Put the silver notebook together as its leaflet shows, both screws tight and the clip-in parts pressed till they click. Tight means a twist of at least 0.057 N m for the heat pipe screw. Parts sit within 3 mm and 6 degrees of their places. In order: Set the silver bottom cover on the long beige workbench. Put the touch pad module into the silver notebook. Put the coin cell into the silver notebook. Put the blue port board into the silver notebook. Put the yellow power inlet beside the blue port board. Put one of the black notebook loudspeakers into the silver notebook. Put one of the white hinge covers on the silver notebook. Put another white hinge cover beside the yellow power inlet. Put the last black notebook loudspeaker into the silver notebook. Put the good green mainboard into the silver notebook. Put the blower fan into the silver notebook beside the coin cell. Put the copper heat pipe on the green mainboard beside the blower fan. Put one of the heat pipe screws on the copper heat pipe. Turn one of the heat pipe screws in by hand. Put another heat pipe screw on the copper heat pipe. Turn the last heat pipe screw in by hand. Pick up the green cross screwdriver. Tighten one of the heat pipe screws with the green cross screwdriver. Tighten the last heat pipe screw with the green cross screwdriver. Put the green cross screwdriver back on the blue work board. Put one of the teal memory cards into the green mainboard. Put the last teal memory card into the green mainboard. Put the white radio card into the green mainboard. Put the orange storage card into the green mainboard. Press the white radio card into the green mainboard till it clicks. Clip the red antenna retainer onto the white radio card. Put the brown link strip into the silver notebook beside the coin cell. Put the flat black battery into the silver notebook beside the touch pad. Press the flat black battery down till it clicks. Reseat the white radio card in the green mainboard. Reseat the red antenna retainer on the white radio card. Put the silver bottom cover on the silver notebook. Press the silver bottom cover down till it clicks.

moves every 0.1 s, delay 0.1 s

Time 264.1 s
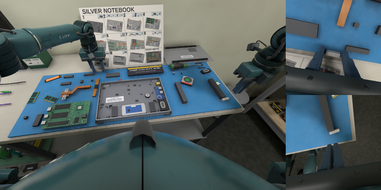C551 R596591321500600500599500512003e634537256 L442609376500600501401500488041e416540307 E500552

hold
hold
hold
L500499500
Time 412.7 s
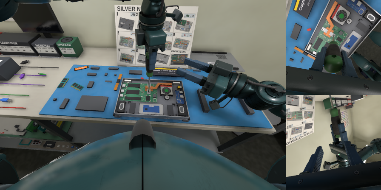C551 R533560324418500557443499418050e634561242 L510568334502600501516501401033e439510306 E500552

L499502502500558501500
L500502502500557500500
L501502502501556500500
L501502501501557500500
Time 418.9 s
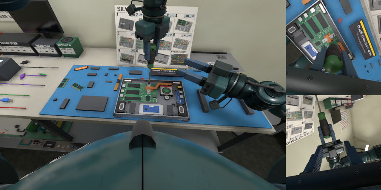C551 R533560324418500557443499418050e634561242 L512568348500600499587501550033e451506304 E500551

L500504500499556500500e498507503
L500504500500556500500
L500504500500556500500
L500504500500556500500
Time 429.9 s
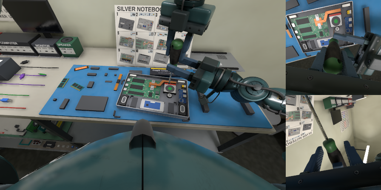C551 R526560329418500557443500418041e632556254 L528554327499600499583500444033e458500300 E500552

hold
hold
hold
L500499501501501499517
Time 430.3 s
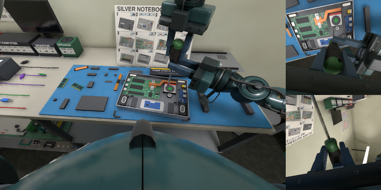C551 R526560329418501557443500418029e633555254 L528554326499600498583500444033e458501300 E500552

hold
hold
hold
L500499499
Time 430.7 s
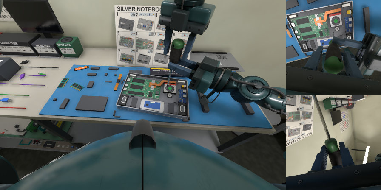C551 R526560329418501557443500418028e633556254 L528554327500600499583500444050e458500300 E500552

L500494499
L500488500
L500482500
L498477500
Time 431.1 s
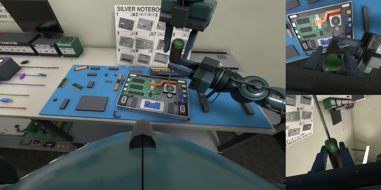C551 R526560329418501557443500418028e633556254 L528550326500600499583500443050e458499299 E500552

L493470499
L484469499
L465484499
R502500502499500499500 L450503498e449493498
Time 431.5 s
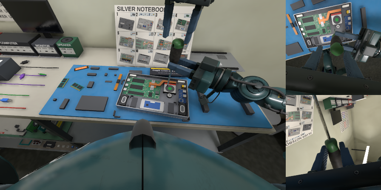C551 R526560329418500557443500418028e632556254 L522538326500600499582500443050e451494297 E500552

R509503508497498494500 L445512498
R519505513496496488500 L447513497
R530507520494494481500e504476498 L447514497500500500500
R538510526492493476500e501484503 L445516497
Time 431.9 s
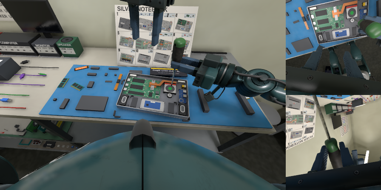C551 R532561333416513553447503415028e634548254 L499543325500600500582500443050e427495295 E500552

R545514531490492472500e497488514 L444516497
R549514532489491470500e493491524 L443516498
R550516532489492469500 L444515498
R550519532490492469500 L444515497
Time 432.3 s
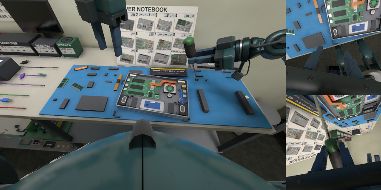C551 R549566344422550539459508409028e633544259 L477549325500600500582500443050e410499291 E500552

R549525531490491469500 L444515497
R547530530490491470500 L444516498500500500500
R547532530490491470500 L444516498e464520470
R546533530490490470500 L444515497
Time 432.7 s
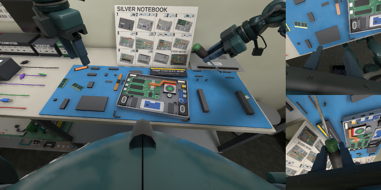C551 R571576357449584520475508403028e624541276 L452556324501600500582500443050e390508280 E500552

R542534527491491471500 L444514497
R535534522492492474500 L445515498
R522535514495495484500 L450514498
R511539508499497494500 L454513498
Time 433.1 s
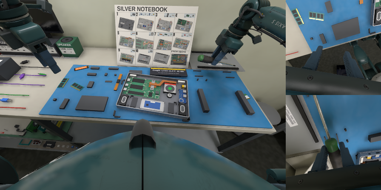C551 R591592369489599500491499400028e607540295 L425563323501600501583500444050e376521264 E500552

R504535503 L463510498
R500527501 L471508498
R499519500 L483505499500500500500
R500514500
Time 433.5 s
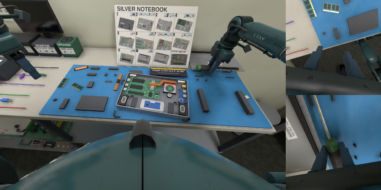C551 R592605370491600500492499400028e606546296 L409567322501600500583500444050e372526258 E500552

R500509500
R500505500
hold
R500503500
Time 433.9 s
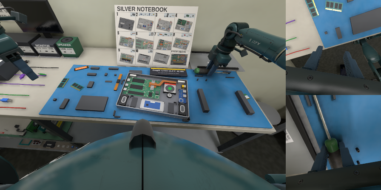C551 R593608370491600501492500400028e606547296 L409568322501600501583500444050e372526258 E500552

hold
hold
R500500500
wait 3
R500501500500500500512
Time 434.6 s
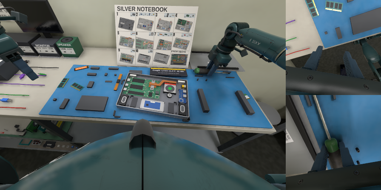C551 R592608370491600500492500400028e606547296 L409568322501600500583500444050e372526258 E500552

hold
R500500500
hold
R500498500 L499503503500498500487
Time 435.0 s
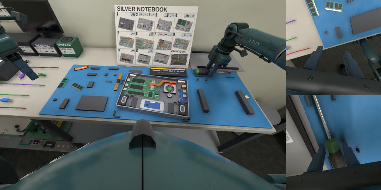C551 R592608370491600500492500400040e606547296 L409568322501600501583500444050e372526258 E500552

R499493500 L496511512500494500500
R499487499 L493520523500489500500
R500479497 L491528532500485500500
R501474490 L490534538500482500500
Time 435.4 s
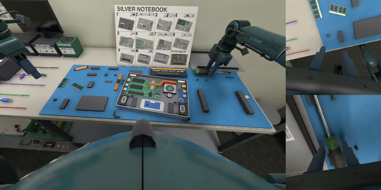C551 R592604370491600500492500400040e607544295 L407574330501600500589499454037e374526263 E500552

R501477475500497499500 L488538542501480500500
R501483460499495498500 L487540543501479501500
R501488450499495498500 L489538540501480501500e519504533
R501492446500494498500 L491535533501484500500
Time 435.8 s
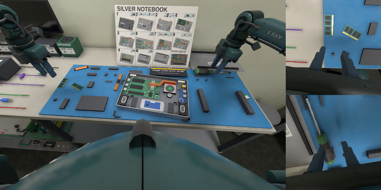C551 R593595357494600500497500400040e620541283 L402590348501600500598499482037e381528278 E500551

R502493445500494498500 L494530519501491500500
R501493447499495498500 L497525508
R501494453499495498500 L499513503
R501495461499495498500
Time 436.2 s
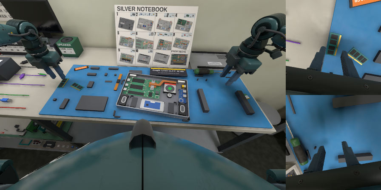C551 R593592334498600500505501400040e630540266 L400602355501600500600499494037e385532283 E500552

R501496469499497499500
R501497477499498500500
R500499488
R500500497
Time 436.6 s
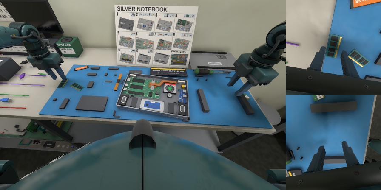C551 R594590322500600500509500400040e633540258 L400602355501600501600499494037e384531283 E500552

hold
hold
L500508500
L500516500
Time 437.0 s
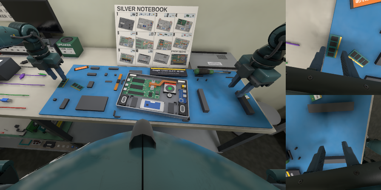C551 R594590322499600500510500400040e633540258 L400602355501600501600499493037e384531283 E500552

L500517500
L500512500
L500507500
L500505500
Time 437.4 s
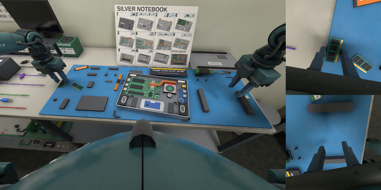C551 R594590322499600500510500400040e633540258 L400609355501600501600499494037e385534284 E500552

L500502500501500500500
L500500500501500500480
hold
L500500500
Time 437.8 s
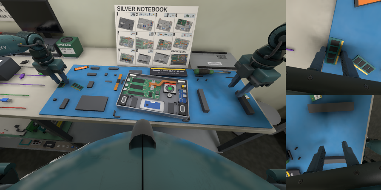C551 R594590322499600500510500400040e633540258 L400610355501600502600499494030e385534283 E500552

hold
L500499500
L500493500
L501484500
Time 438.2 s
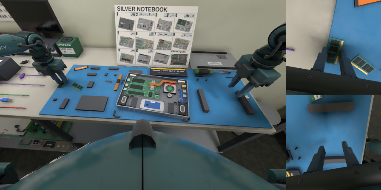C551 R594590322499600500510500400040e633540258 L400609355501600502600499494029e385534283 E500552

L504475500
L509470499500502500500
L523477498499511500500
L538487497499521500500
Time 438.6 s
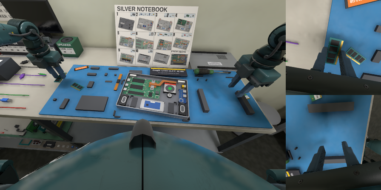C551 R594590322499600500510500400040e633540258 L403598355501600502600499490029e384531282 E500552

L551495496500527500500e510494511
L558498495500529500500e515493516
L561500495500529500500e518494518
L561501495500529499500e521496520
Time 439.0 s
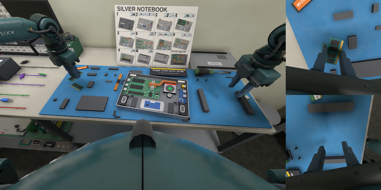C551 R594590322499600500510500400040e633540258 L429596353500600501584501446029e391527289 E500552

L561501495500530499500
L560500495500530500500
L561500494500530500500
L561499495500530500500
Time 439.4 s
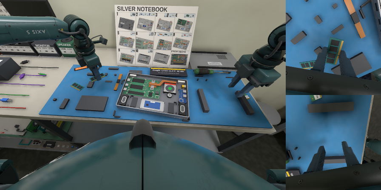C551 R594590322499600500510500400040e633540258 L457596350501600501552501414029e403527298 E500552

L559500495500529500500
L558500495500529500500
L553500496500529500500e538500516
L545501496500528499500e533500512
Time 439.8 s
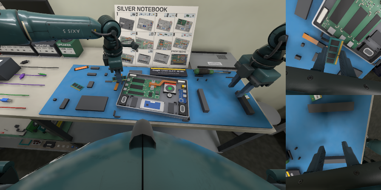C551 R594590322499600500510500400040e633540258 L482596348500600501509501400029e420527307 E500552

L533505497500517499500
L522508498500506500500
L511505500
hold
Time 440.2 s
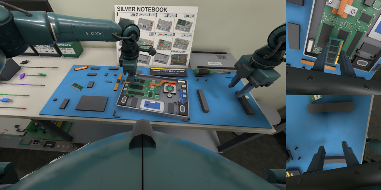C551 R594590322499600500510500400040e633540258 L492599346500600500493500400029e427528309 E500552

L500500500
hold
R498500501500500500472 L499499500
R488500505500501500500 L491494500
R477501511500503500500 L481489499
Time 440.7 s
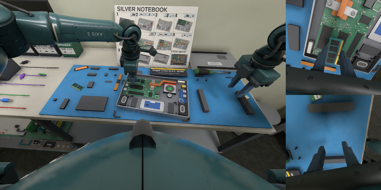C551 R593590322499600500509500400035e632540260 L492598346500600500493500400029e427528309 E500552

R466502516500504499500e488498531 L468491499
R459502520501505499500e483498537 L458495499
R453502523501506500500e477499542 L455498498
R450503524500506500500e472501543 L458499498
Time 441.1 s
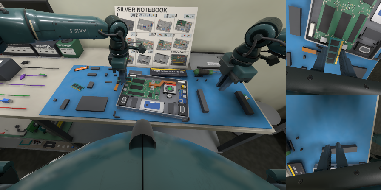C551 R580592329500600500504500400012e627540271 L479596346501600501493501400029e417527306 E500551

R449503524501506500500e468500542 L465498499
R449503524501506500500e464500540 L473499499
R449502524501506500500e461501537 L486499499500500500500
R449502525501506500500e458501534 L496500500
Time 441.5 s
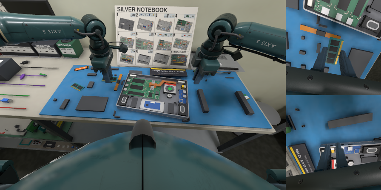C551 R558593339501600500494500400012e614540290 L464595346501600501493501400029e405527300 E500552

R450502525501506500500e456501531
R450503524501506500500e454501527
R455503522501506500500e456501521
R461503519501506501500e461500516
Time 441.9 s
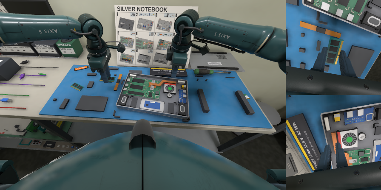C551 R533593351501600501484501401012e589540306 L463594346501600501493501400029e404526299 E500552

R473508513501504501500
R484511508
R493508504
hold
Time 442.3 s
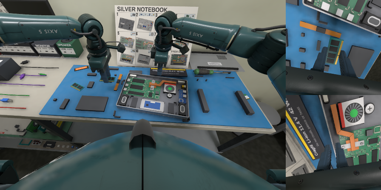C551 R522597357501600501479501402012e580541309 L463595346501600501493501400029e404526299 E500552

hold
R501500500
hold
hold
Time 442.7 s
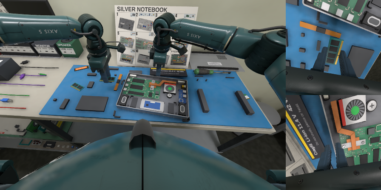C551 R522597357501600501479501402012e580541309 L463595346501600501493501400029e404526299 E500552

R501508501
R501516501
R500517500
R500513500
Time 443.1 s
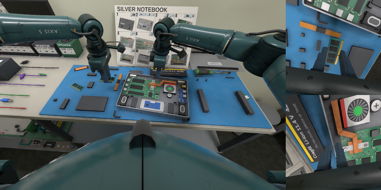C551 R522602357501600501479501402012e580544309 L463595346501600501493501400029e404526299 E500552

R500508500
R500504500
R500502500
hold
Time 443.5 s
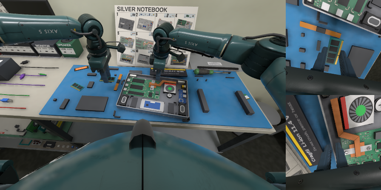C551 R522605357501600501479501402012e580545309 L463595346501600501493501400029e404526299 E500552

R500500500501500500488
hold
hold
hold
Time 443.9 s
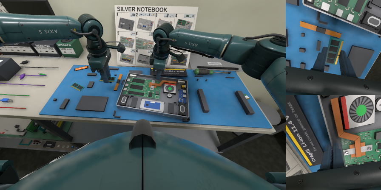C551 R522605357501600502479502402003e580545309 L463595346501600501493501400029e404526299 E500552

hold
R500499500
R500498500
R500497500
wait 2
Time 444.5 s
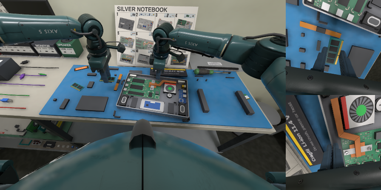C551 R522604357501600502479503402003e580545309 L463595346501600501493501400029e404526299 E500552

hold
R499498499500499501500
R497498498501498501500
R495499497501497500500
R495498496500496500500
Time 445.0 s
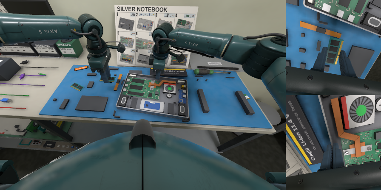C551 R521604357501600503480504402003e580545308 L463595346501600501493501400029e404526299 E500552

R495498496500496500500
R495498496500496500500
R495498496500496500500
R494498496500496500500
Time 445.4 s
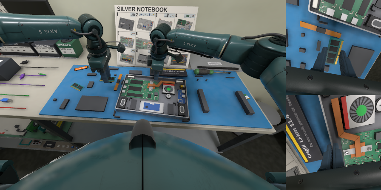C551 R520604356501600504484504401003e579545309 L463595346501600501493501400029e404526299 E500552

R492499495500495500500
R490499493
R489499491499494501500
R499499499500500500500
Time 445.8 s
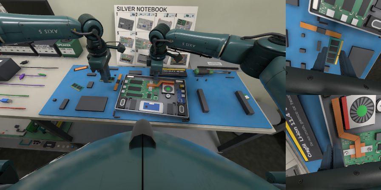C551 R519604356502600505486506401003e578544309 L463595345500600501493501400029e404526299 E500552

hold
hold
hold
hold
hold
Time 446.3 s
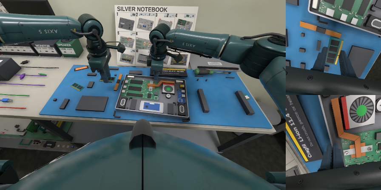C551 R520604356502600505485505401003e579545309 L463595346501600501493501400029e404526299 E500552

hold
R499498499
R500498500501499500500
R499498499501498500500
R497498497501497500500
R495499496501496500500
R493499494500495500500
R492499493
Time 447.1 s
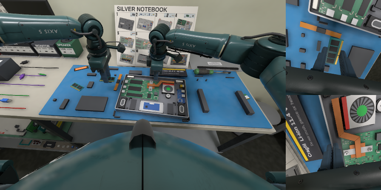C551 R519604356502600506486506401003e579544309 L463595346501600501493501400029e404526299 E500552

R490499491499494500500
R488499490499493501500
R499499499500500500500
hold
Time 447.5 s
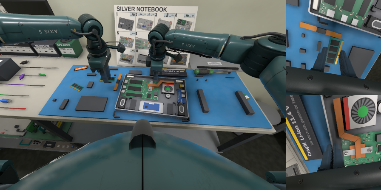C551 R519604356503600507486507401003e578544309 L463595345500600501493501400029e404526299 E500552

hold
hold
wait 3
R498498500
R498498503500497501500
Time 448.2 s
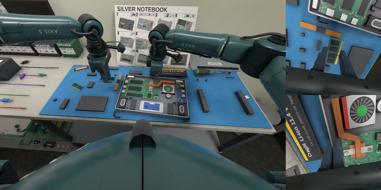C551 R519604356503600506485506401003e578544309 L463595346501600501493501400029e404526299 E500552

R498498505
R498498506501496501500
R498498506501496500500
R498498504
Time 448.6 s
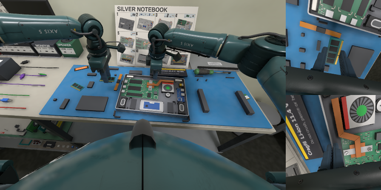C551 R518604358502600505489505401003e576545310 L463595346501600501493501400029e404526299 E500552

hold
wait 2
R501498500
R500498497501498500500
R499499495
